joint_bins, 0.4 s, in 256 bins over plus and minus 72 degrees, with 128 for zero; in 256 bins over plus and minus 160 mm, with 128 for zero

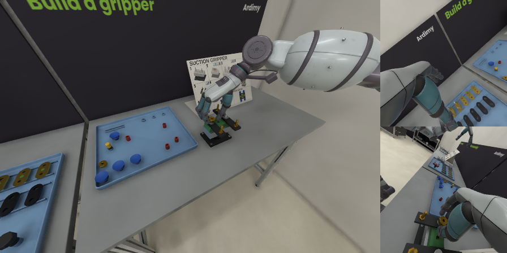R joints 136 67 -99 115 125 -62 -49, 607 -212 129, 1 5 -100, 2 100 5, 30, tips 21 33 153, 34 83 154, 9 83 154. L joints 44 82 37 116 88 -104 21, 506 547 356, 0 0 -100, -100 0 0, 119, tips 21 14 152, 30 -130 154, 6 -130 154. Torso joints 365. Base. Head -15 42. Camera 239 -21 442, 72 -19 -67, -26 -97 0

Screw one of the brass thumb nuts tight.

128 128 128 128 127 129 129 57 128 130 128 128 126 128 128 126 128 128 128 128 128 128 128 128 255 128 128 128 128 128 128 128 128 128 128 128 128 128 128 128
